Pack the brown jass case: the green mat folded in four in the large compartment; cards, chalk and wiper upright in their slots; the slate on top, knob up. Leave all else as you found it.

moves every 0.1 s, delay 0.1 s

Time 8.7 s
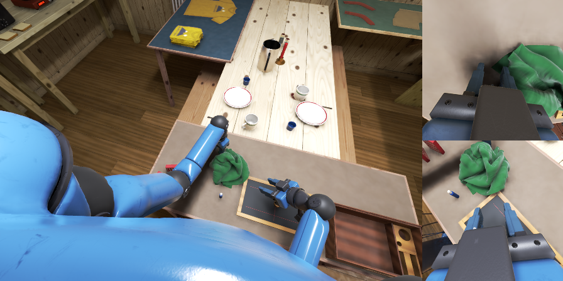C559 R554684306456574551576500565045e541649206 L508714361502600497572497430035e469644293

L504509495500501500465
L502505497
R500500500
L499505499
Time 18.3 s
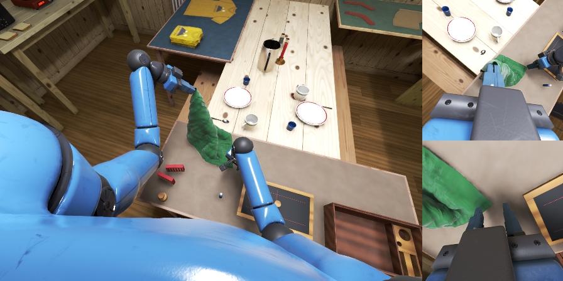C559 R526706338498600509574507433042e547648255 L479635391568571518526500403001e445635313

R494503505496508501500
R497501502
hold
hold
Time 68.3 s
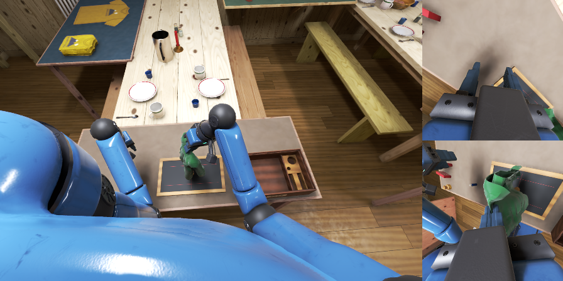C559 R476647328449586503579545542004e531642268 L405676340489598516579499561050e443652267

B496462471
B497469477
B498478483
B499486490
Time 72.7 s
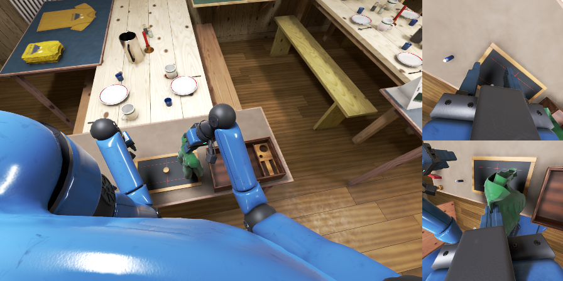C559 R476648328450586503579545542004e535642267 L406677340489598516579499561050e447652267

hold
hold
hold
hold
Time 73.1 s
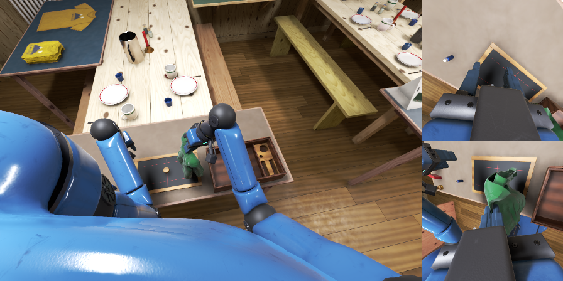C559 R476648328450586503579545542004e535642267 L406677340489598516579499561050e447652267

hold
R505507499498500499500 L492501498500496500496
R510516499497500497500 L482503495500492500500
R516525500495501495500 L470506492500487499500
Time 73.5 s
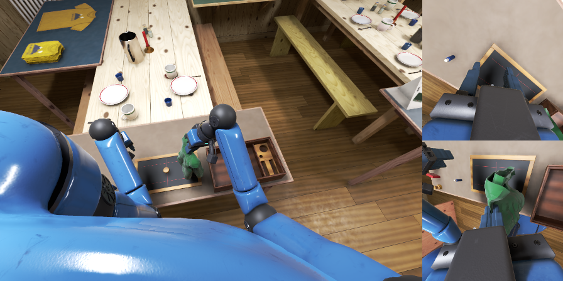C559 R477650327451587501580545541004e535642267 L403677339488598515577499564050e447652267

R522530500495501493500 L460508489500483499500
R528530503498501492500 L454510487499480500500
R532526505501500492500 L452510486499479500500
R535523506502500492500 L451510486500478500500
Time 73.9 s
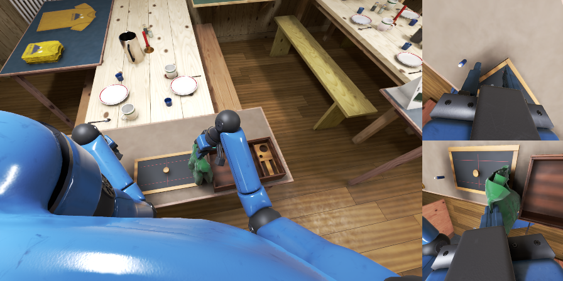C559 R488662328460592498584538538004e538644264 L386681335486598511557498582046e443652270

R536521507502501492500 L451510486500478500500
R536520508501501492500 L451510486499478500500
R536518508499501492500 L451510485499478499500
R534516507499500492500 L451510486500478499500
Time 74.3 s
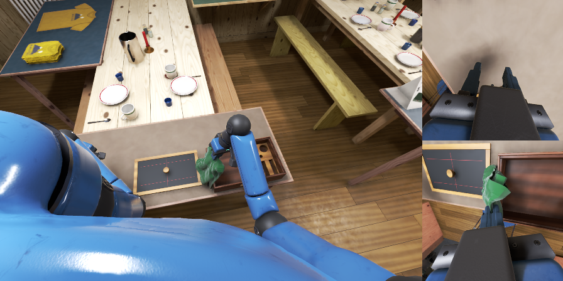C559 R503672332471596499588527538004e543646262 L364686328485599506527498596046e434650275

R532515507500500493500 L451510486500478500500
R532513506500500494500 L451510486499478500500
R533512506499500495500 L451510486499479500500
R532513506499501495500 L451510486500479500500
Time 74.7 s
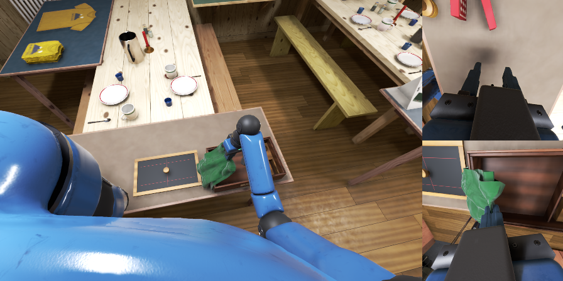C559 R518678335480598498590519538004e546646262 L343690322485599500494499600046e420645279

R531514507500501495500 L451510487500478500500
R529515506500500495500 L455509488499479500500
R526517505500500496500 L459508489499482500500
R523519504500500497500 L469505491500486500500
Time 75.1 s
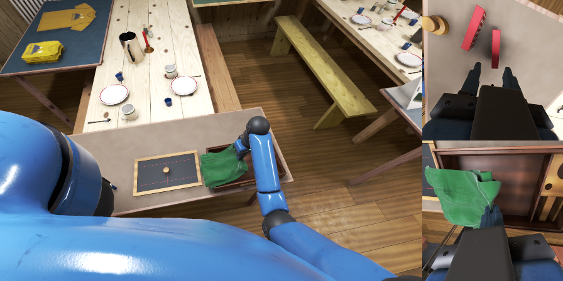C559 R531685337486599498592514537004e549646262 L322695316487599495463500593046e404636283

R522520504500500497500 L480503494500491500500
R521521504501500497500 L491501498500496501500
R520522504501500497500
R518522504501500497500
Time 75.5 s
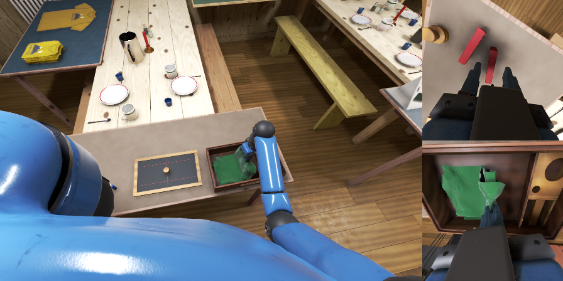C559 R541694339490599498592510538004e551646262 L315696314488599493452500588046e394629285

R516520504501500497500 L500500500500500500500
R514518503501500497500
R512516502501500497500
R510516502
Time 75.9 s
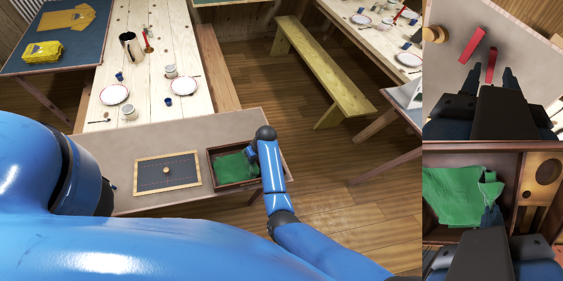C559 R547703341494600499592506538004e553646262 L315696314488599493452500588046e394629285

R510516502500500498500
R510514502501500497500
R508512502
R504508500
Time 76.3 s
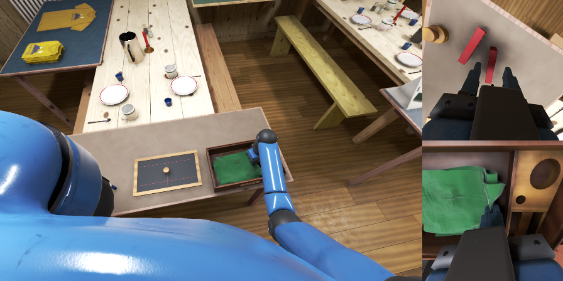C559 R551709342498600499593502538004e553646262 L315696314488599493452500588046e394629285

hold
hold
R499501499500500499518
R497501499
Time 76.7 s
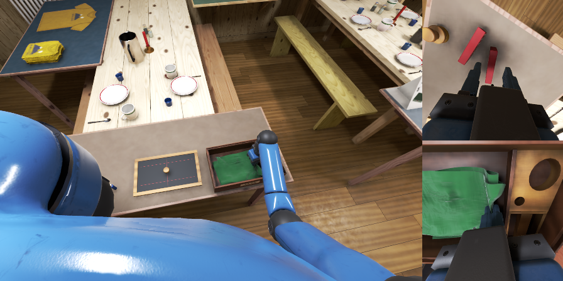C559 R552710342498600500593502538004e554646262 L315696314488599493453500588046e395629285

R496501498
R496501498
hold
R499498500
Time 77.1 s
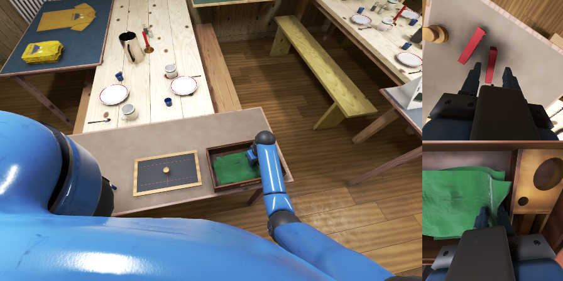C559 R551711341499600500593501538022e553646262 L315696314488599493453500588046e394629285

R500492500
R500485500
R500481500
R501479500
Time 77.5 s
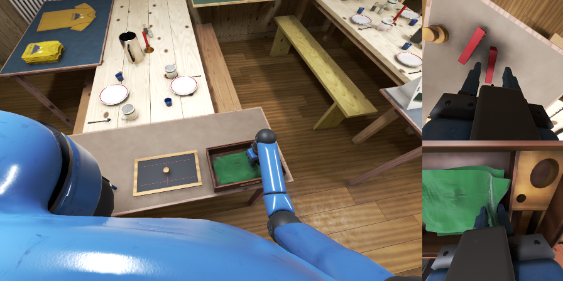C559 R550706341499600500593501538022e553646262 L315696314488599493453500588046e394629285

R505474502
R510470503
R517468505500501500500
R524469507500503500500
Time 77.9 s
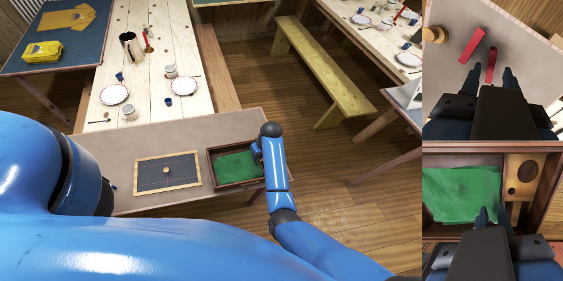C559 R554695342499600500593501538022e554646263 L315696314488599493453500588046e395629285

R534476511501507500500
R542485514503510500500
R547491516503511500500
R549494516503512500500
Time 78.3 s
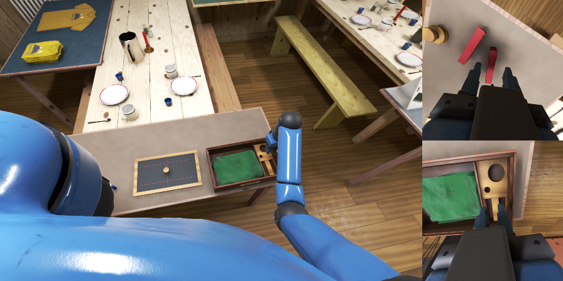C559 R569685348498600503596501527022e558644268 L315696314488599493453500588046e395629285

R549494516504512500500
R549494516504512499500
R549494516504513499500
R548494516504513500500
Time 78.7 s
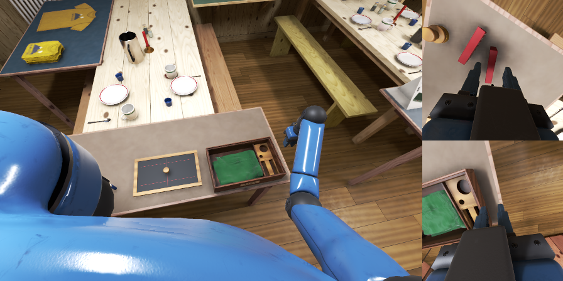C559 R591683355500600508600500509022e567639274 L315696314488599493453500588046e394629285

R548494516504512500500
R549494516504512499500
R547495515503512499500
R542495513503510499500
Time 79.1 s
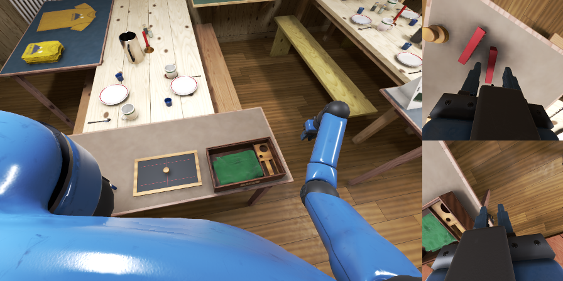C559 R612681362502599514599500490022e577632281 L315696314488599493453500588046e394629285

R532496510503508499500
R521497506502505500500
R510498503501503500500
hold
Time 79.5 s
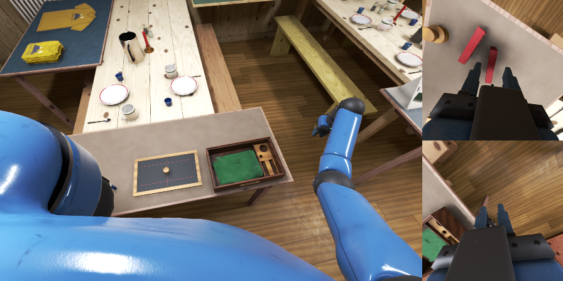C559 R625679366503599517598500479022e584625286 L315696314488599493453500588046e394629285

hold
hold
L502505500
L504511500
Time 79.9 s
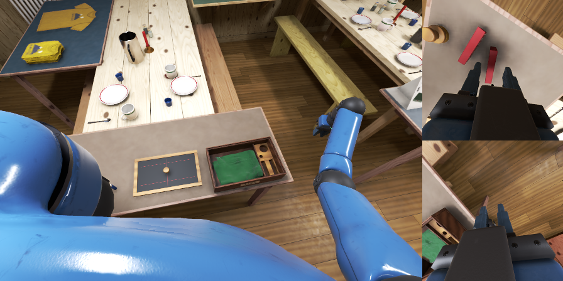C559 R625679366504598517598500479022e585625286 L315696314488599493453500588046e394629285

L504515500500499500500
L502516500
L501515500
L501512500
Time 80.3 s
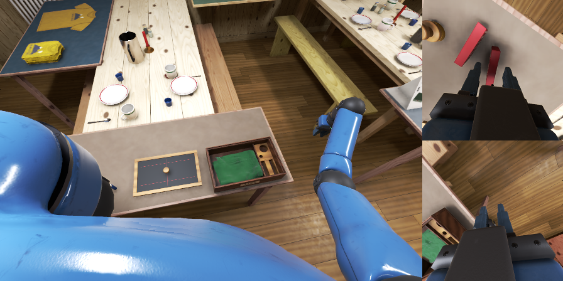C559 R625679366504598517598500479022e584625286 L316703314488599493452500588046e395629286

L500506500
hold
hold
L500500500500500500496
hold
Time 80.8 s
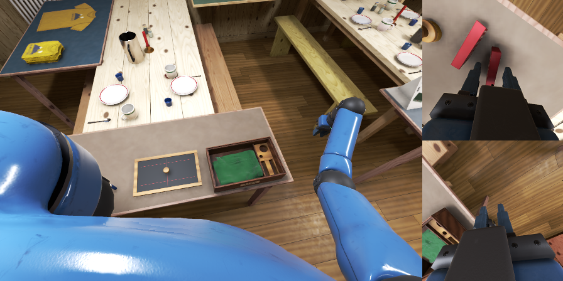C559 R625679366504598517598500479022e585625286 L316706314488599493452500588046e394628286

hold
L500499499500500500496
hold
L500500500500500500496
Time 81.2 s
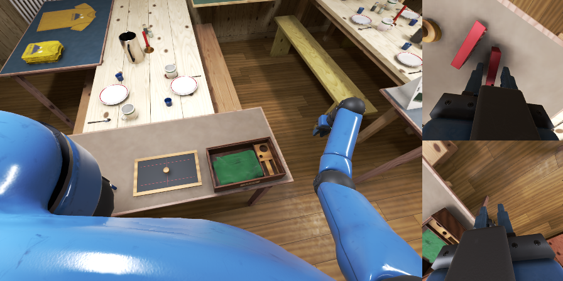C559 R625679366504598517598500479022e585625286 L316706314488599493452500588038e394628286

hold
L500499500500500500496
hold
L500500500500500500496
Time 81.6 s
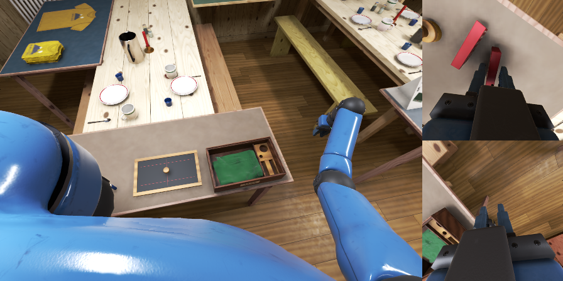C559 R625679366504598517598500479022e585625286 L316706314488599493452500588030e394628286

hold
L500500500500500500496
hold
L500500500500500500496
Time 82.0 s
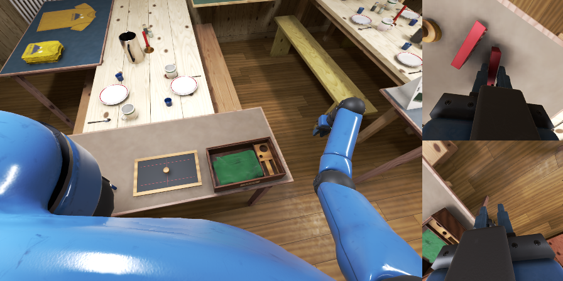C559 R625679366504598517598500479022e585625286 L316706314488599493452500588022e394628286

hold
L500499499500500500496
hold
L500500500500500500496
